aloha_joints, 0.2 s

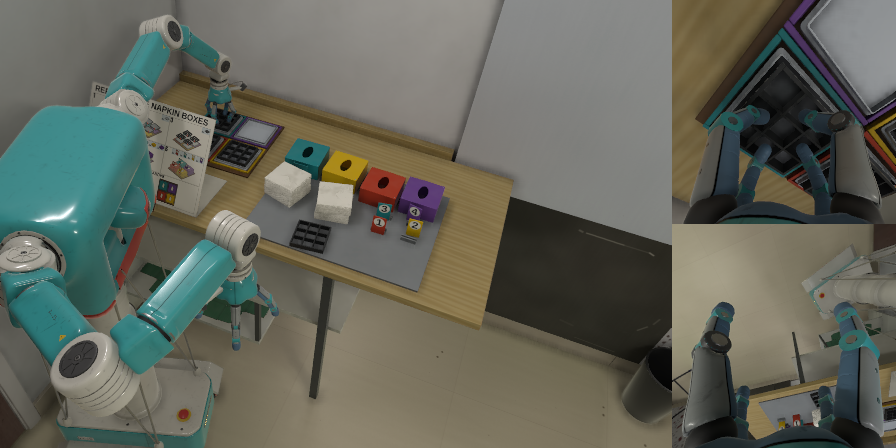R joints 89 69 -60 108 -72 103 143, 417 -260 1136, 0 0 -100, -15 99 0, 126, tips 0 -73 124, 73 0 123, 0 73 123, -72 0 123. L joints 43 106 -106 66 -34 47 -72, 169 784 856, 0 0 -100, 96 -28 0, 47, tips 0 30 123, 30 0 123, 0 -30 123, -30 0 123. Torso joints 468. Base. Camera 554 -893 2023, 3 71 -70, 99 5 9
[0.749, 1.842, -1.858, 1.159, -0.601, 0.815, -1.260, 0.38, 0.000, 0.030, 0.123, 0.030, 0.000, 0.123, 0.000, -0.030, 0.123, -0.030, 0.000, 0.123, 1.558, 1.202, -1.050, 1.886, -1.264, 1.790, 2.495, 1.00, 0.000, -0.073, 0.124, 0.073, 0.000, 0.123, 0.000, 0.073, 0.123, -0.072, 0.000, 0.123, 0.468, 0.000, 0.000, 0.000]

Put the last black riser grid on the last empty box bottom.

[0.791, 1.916, -1.820, 1.207, -0.683, 0.872, -1.206, 0.37, 0.000, 0.030, 0.123, 0.029, 0.000, 0.123, 0.000, -0.030, 0.123, -0.029, 0.000, 0.123, 1.557, 1.203, -1.049, 1.887, -1.263, 1.789, 2.495, 1.00, 0.000, -0.072, 0.124, 0.072, 0.000, 0.123, 0.000, 0.072, 0.124, -0.072, 0.000, 0.123, 0.468, 0.000, 0.000, 0.000]
